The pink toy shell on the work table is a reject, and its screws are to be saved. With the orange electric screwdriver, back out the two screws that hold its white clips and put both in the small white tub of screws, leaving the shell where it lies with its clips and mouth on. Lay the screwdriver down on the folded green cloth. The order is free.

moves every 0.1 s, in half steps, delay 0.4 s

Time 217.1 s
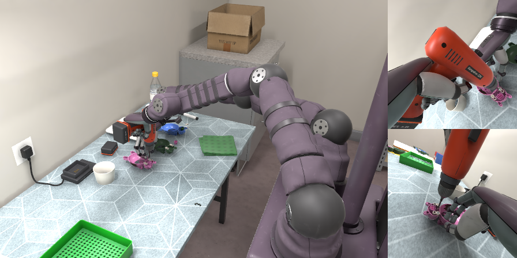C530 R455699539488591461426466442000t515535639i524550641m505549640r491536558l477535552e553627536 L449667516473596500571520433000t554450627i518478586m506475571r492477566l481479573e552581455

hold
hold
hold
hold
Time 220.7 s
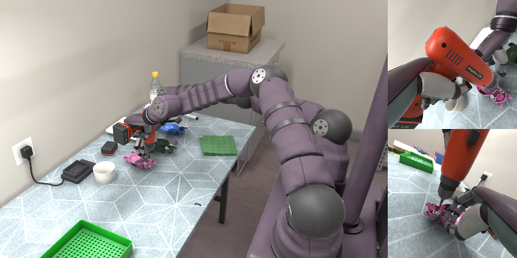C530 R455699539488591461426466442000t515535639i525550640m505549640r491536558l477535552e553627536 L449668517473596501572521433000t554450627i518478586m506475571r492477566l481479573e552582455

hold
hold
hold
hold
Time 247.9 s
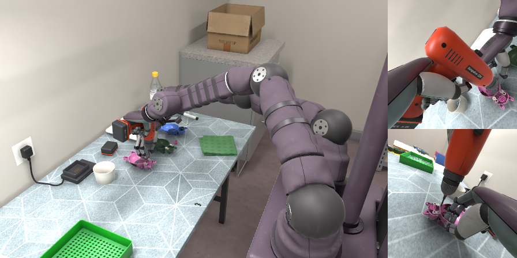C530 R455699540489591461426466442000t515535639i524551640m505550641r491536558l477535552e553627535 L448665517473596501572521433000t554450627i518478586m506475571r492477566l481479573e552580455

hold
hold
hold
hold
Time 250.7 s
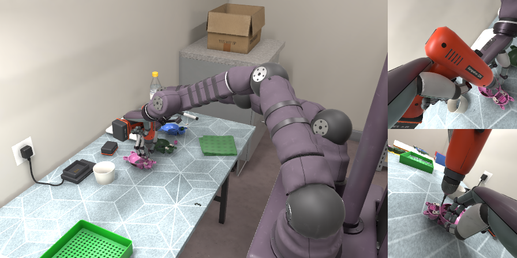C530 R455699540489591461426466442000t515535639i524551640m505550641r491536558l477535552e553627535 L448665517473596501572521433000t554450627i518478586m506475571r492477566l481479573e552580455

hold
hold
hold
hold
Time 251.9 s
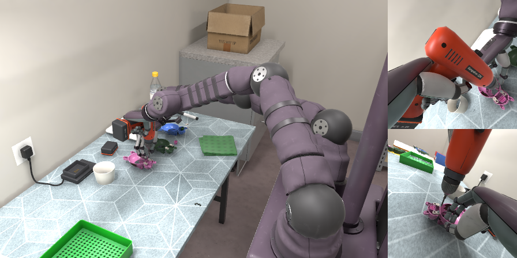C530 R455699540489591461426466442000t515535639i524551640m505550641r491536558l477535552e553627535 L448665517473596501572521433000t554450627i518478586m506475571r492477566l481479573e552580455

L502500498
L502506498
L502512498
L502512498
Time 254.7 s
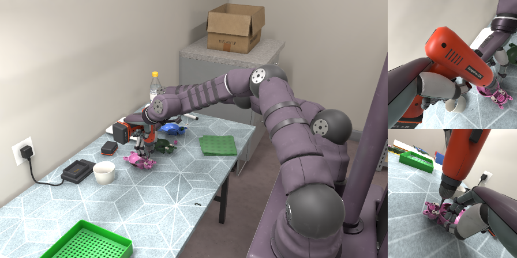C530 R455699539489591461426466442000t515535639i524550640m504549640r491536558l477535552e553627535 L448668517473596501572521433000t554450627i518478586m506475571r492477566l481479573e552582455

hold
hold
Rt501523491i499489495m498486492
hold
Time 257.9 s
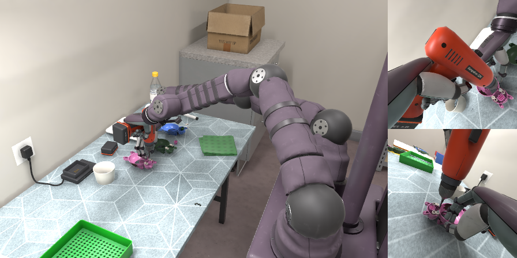C530 R455699540489591461426466442000t516535639i524550640m508549640r491536558l477535552e553627535 L448668517473596501572521433000t554450627i518478586m506475571r492477566l481479573e552582455

hold
L500494500
Rt500524491i499492496m496484491
hold
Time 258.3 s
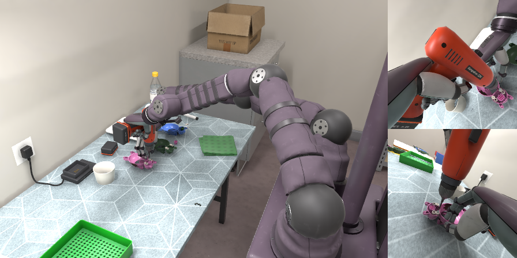C530 R455699540489591461426466442000t516535639i524550640m508549640r491536558l477535552e553627535 L448668517473596501572521433000t554450627i518478586m506475571r492477566l481479573e552582455

hold
Ri498493497m496483490 L502492498
hold
Rm498484491
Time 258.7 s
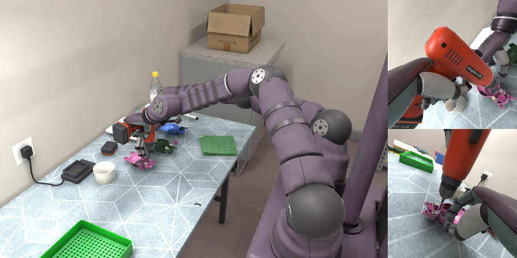C530 R455699540489591461426466442000t517535639i523548640m509549640r491536558l477535552e553627535 L448668517473596501572521433000t554450627i518478586m506475571r492477566l481479573e552582455

Rt504526490i497488494m504487493
hold
hold
Rt501523491i498488495m498486493
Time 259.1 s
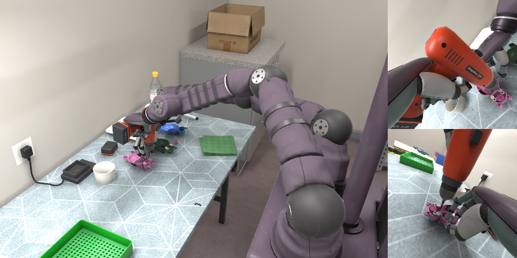C530 R455699539489591461426466442001t513533639i523550640m501549640r491536558l477535552e553627536 L448668517473596501572521433000t554450627i518478586m506475571r492477566l481479573e552582455

hold
hold
hold
hold
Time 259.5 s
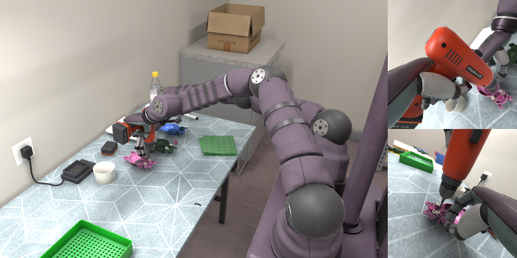C530 R455699540489591461426466442000t516535639i523549640m508549640r491536558l477535552e553627535 L448668517473596501572521433000t554450627i518478586m506475571r492477566l481479573e552582455

hold
Ri498490495
hold
hold
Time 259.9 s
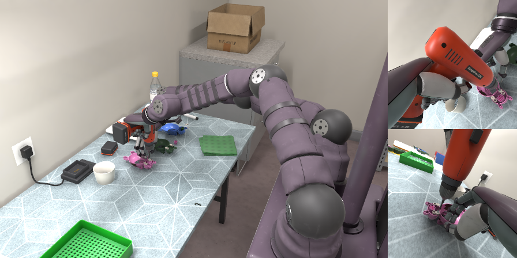C530 R455699540489591461426466442000t516535639i523549640m505549641r491536558l477535552e553627535 L448668517473596501572521433000t554450627i518478586m506475571r492477566l481479573e552582455

hold
hold
hold
hold
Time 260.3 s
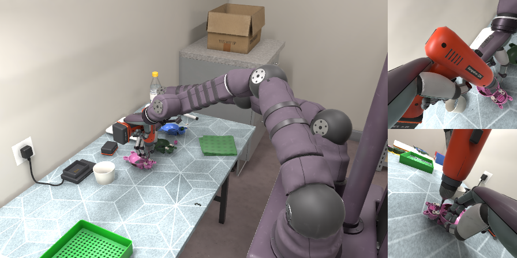C530 R455699540488591461426466442000t516535639i523549640m505550641r491536558l477535552e553627535 L448668517473596501572521433000t554450627i518478586m506475571r492477566l481479573e552582455

hold
Ri499491496m500485492
hold
hold
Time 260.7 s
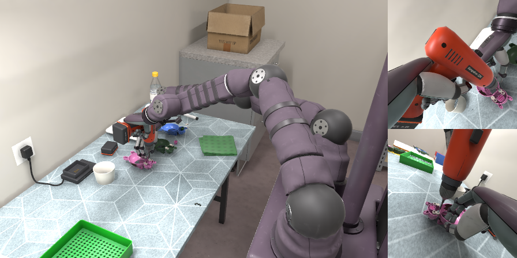C530 R455699540488591461426466442000t516535639i523549640m505550641r491536558l477535552e553627536 L448668517473596501572521433000t554450627i518478586m506475571r492477566l481479573e552582455

Rt500523491m498484491
hold
hold
Rt501524491i498492497m501485492
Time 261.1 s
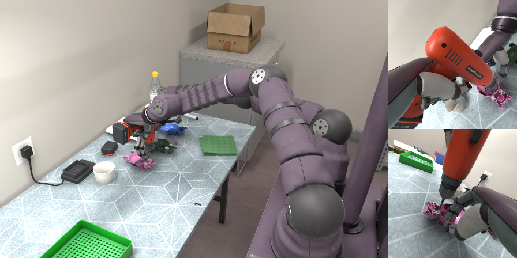C530 R455699540488591461426466442000t516535639i524549640m507549640r491536558l477535552e553627535 L448668517473596501572521433000t554450627i518478586m506475571r492477566l481479573e552582455

hold
hold
Ri498491496m497483490
hold
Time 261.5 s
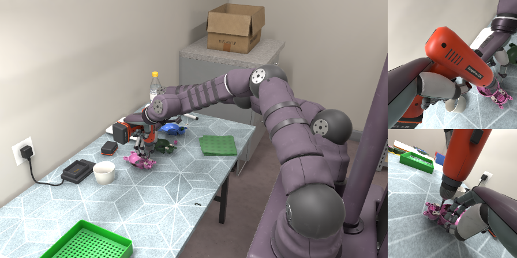C530 R455699539489591461426466442000t515534639i524549640m504549641r491536558l477535552e553627536 L448668517473596501572521433000t554450627i518478586m506475571r492477566l481479573e552582455

Rm495482489
Ri498493497
hold
hold
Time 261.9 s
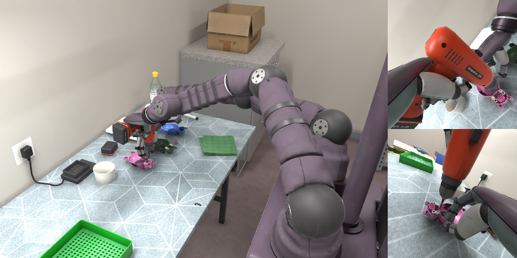C530 R455699540489591461426466442000t517535639i524549640m510549640r491536558l477535552e553627535 L448668517473596501572521433000t554450627i518478586m506475571r492477566l481479573e552582455

hold
hold
hold
hold
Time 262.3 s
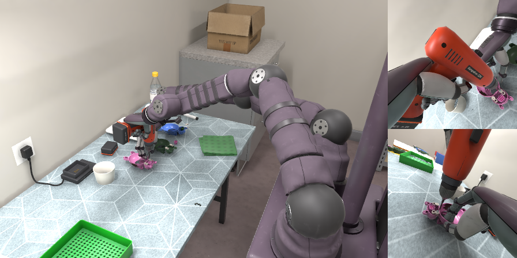C530 R455699540489591461426466442000t516535639i524549640m510549640r491536558l477535552e553627535 L448668517473596501572521433000t554450627i518478586m506475571r492477566l481479573e552582455

hold
hold
hold
hold
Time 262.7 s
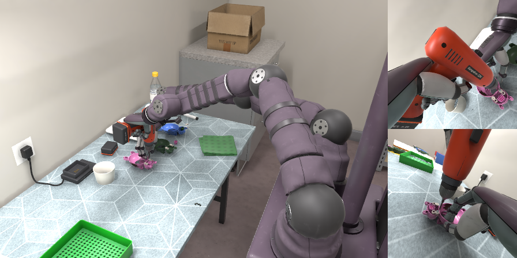C530 R455699540489591461426466442000t516535639i524549640m510549640r491536558l477535552e553627535 L448668517473596501572521433000t554450627i518478586m506475571r492477566l481479573e552582455

hold
Rt501523491i499493497m495482489
hold
hold
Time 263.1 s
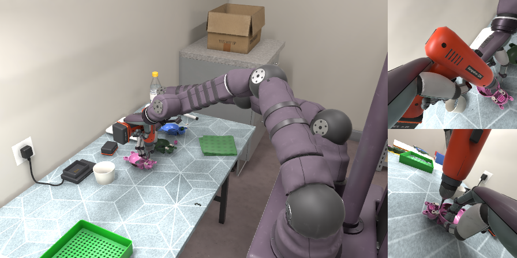C530 R455699540489591461426466442000t516535639i524549640m510549640r491536558l477535552e553627535 L448668517473596501572521433000t554450627i518478586m506475571r492477566l481479573e552582455

Rt502524491m500485492
Rm501486493
hold
Rm497484491 L501492496
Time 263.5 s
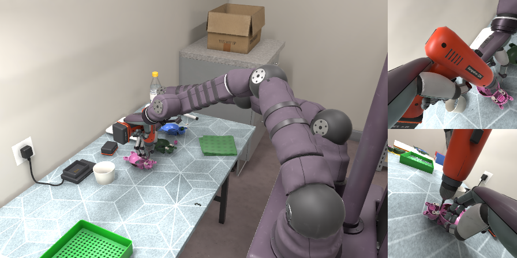C530 R455699539489591461426466442000t515534639i524549640m505549640r491536558l477535552e553627535 L448668517473596501572521433000t554450627i518478586m506475571r492477566l481479573e552582455

hold
hold
Rt504526490i496487494m505487493 L502494498
hold
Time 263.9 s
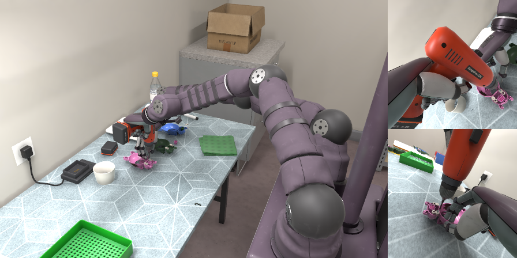C530 R455699540489591461426466442000t516535639i525550641m508549641r491536558l477535552e553627535 L448668517473596501572521433000t554450627i518478586m506475571r492477566l481479573e552582455

hold
hold
Rt501523491m498486492 L502492498
hold
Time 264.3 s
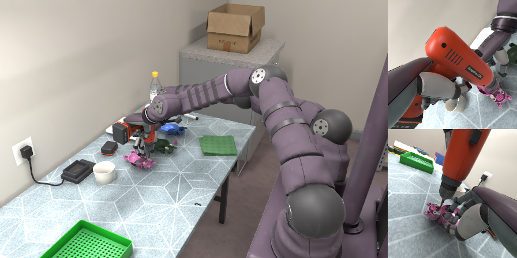C530 R455699540488591461426466442000t514534639i524551641m504549640r491536558l477535552e553627535 L448668517473596501572521433000t554450627i518478586m506475571r492477566l481479573e552582455

Ri498489495
hold
hold
hold
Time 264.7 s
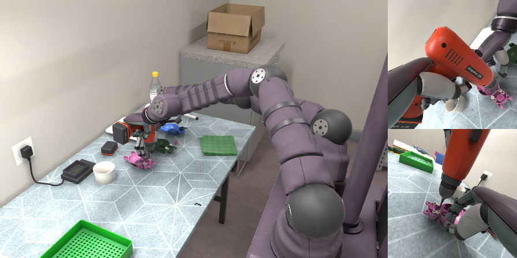C530 R455699540489591461426466442000t516535639i523550640m507549640r491536558l477535552e553627535 L448668517473596501572521433000t554450627i518478586m506475571r492477566l481479573e552582455

hold
hold
Ri498490496m499485492
hold
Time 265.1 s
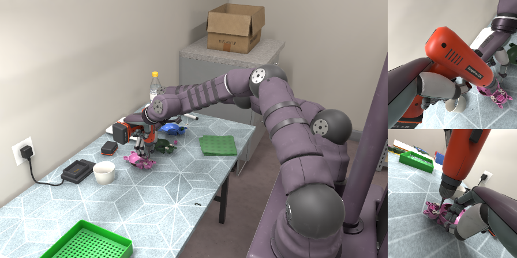C530 R455699540489591461426466442000t516535639i523550640m506549640r491536558l477535552e553627535 L448668517473596501572521433000t554450627i518478586m506475571r492477566l481479573e552582455

hold
hold
hold
Rt500523491i499491496m498484491
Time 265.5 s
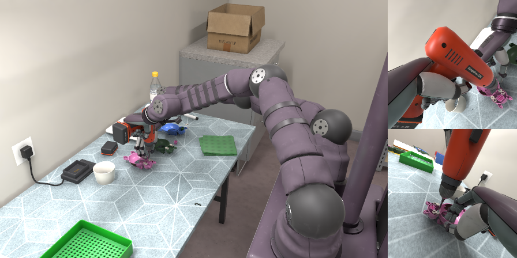C530 R455699540488591461426466442000t516535639i523550640m507549640r491536558l477535552e553627535 L448668517473596501572521433000t554450627i518478586m506475571r492477566l481479573e552582455

hold
hold
Ri498493497m495482489
hold
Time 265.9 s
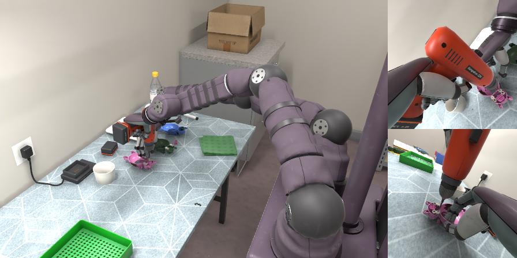C530 R455699540489591461426466442000t516535639i523550640m508549640r491536558l477535552e553627535 L448668517473596501572521433000t554450627i518478586m506475571r492477566l481479573e552582455

Ri498494497m496483490
Rt501524491i499493497m500486493
hold
Rm499485491
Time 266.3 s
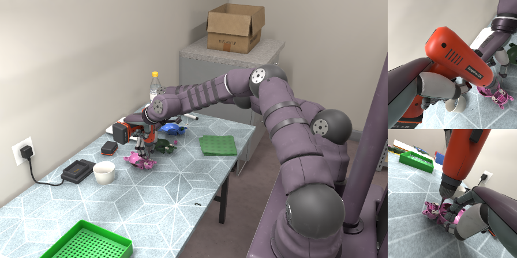C530 R455699539489591461426466442000t516535639i524549640m507549640r491536558l477535552e553627535 L448668517473596501572521433000t554450627i518478586m506475571r492477566l481479573e552582455

hold
hold
hold
hold
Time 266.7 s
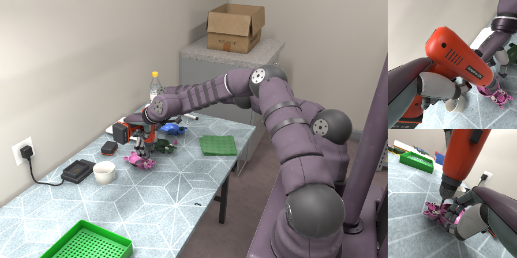C530 R455699539489591461426466442000t515535639i524550641m506549641r491536558l477535552e553627535 L448668517473596501572521433000t554450627i518478586m506475571r492477566l481479573e552582455

hold
hold
hold
hold
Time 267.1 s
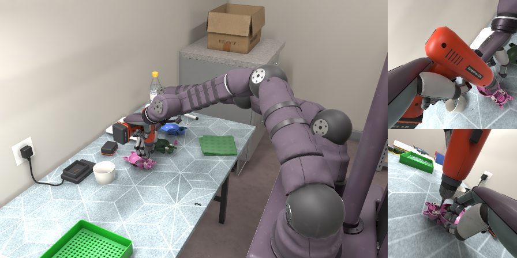C530 R455699539489591461426466442000t515535639i524550641m506549640r491536558l477535552e553627535 L448668517473596501572521433000t554450627i518478586m506475571r492477566l481479573e552582455

hold
hold
hold
hold
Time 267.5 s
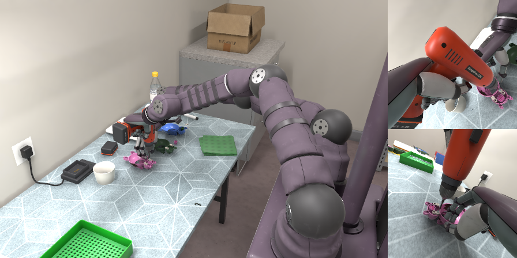C530 R455699539489591461426466442000t515535639i524550641m506549640r491536558l477535552e553627535 L448668517473596501572521433000t554450627i518478586m506475571r492477566l481479573e552582455

hold
hold
hold
hold
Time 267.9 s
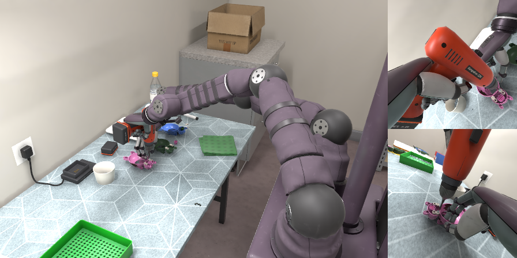C530 R455699539489591461426466442000t515535639i524550641m506549640r491536558l477535552e553627535 L448668517473596501572521433000t554450627i518478586m506475571r492477566l481479573e552582455

hold
hold
hold
hold
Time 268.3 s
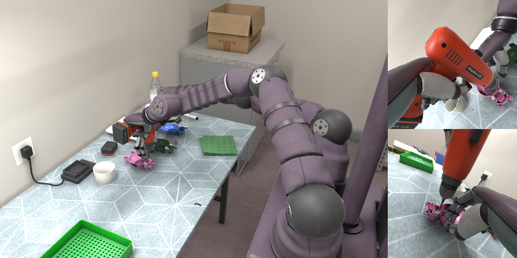C530 R455699539489591461426466442000t515535639i524550641m506549640r491536558l477535552e553627535 L448668517473596501572521433000t554450627i518478586m506475571r492477566l481479573e552582455

hold
hold
hold
hold
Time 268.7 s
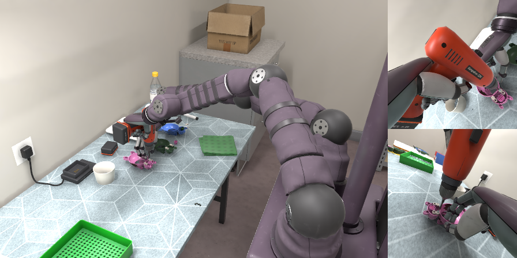C530 R455699539489591461426466442000t515535639i524550641m506549640r491536558l477535552e553627535 L448668517473596501572521433000t554450627i518478586m506475571r492477566l481479573e552582455

Rt502523491
hold
hold
hold
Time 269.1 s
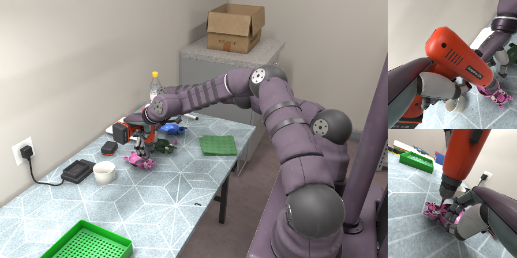C530 R455699539489591461426466442000t515535639i524550641m506549640r491536558l477535552e553627535 L448668517473596501572521433000t554450627i518478586m506475571r492477566l481479573e552582455

hold
hold
hold
hold
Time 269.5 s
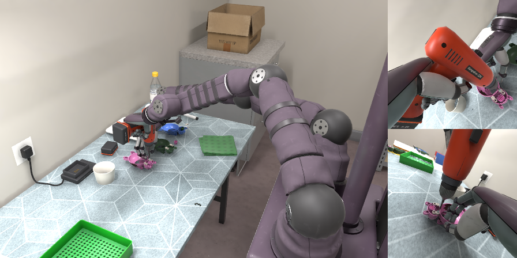C530 R455699539489591461426466442000t516535639i524550641m506549640r491536558l477535552e553627535 L448668517473596501572521433000t554450627i518478586m506475571r492477566l481479573e552582455

hold
hold
hold
hold
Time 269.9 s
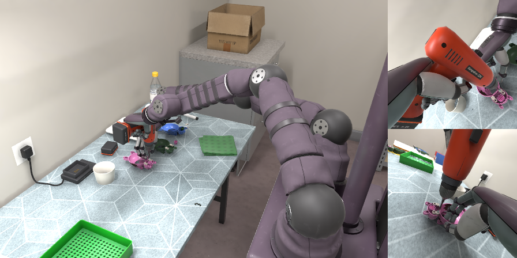C530 R455699539489591461426466442000t516535639i524550641m506549640r491536558l477535552e553627535 L448668517473596501572521433000t554450627i518478586m506475571r492477566l481479573e552582455

hold
hold
hold
hold
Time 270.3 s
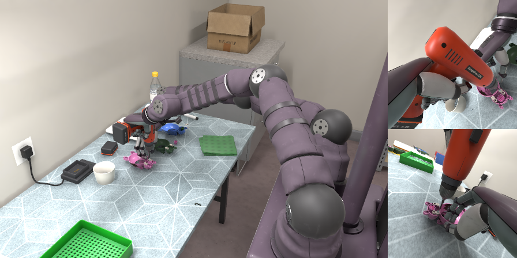C530 R455699539489591461426466442000t516535639i524550641m506549640r491536558l477535552e553627535 L448668517473596501572521433000t554450627i518478586m506475571r492477566l481479573e552582455

hold
hold
hold
hold
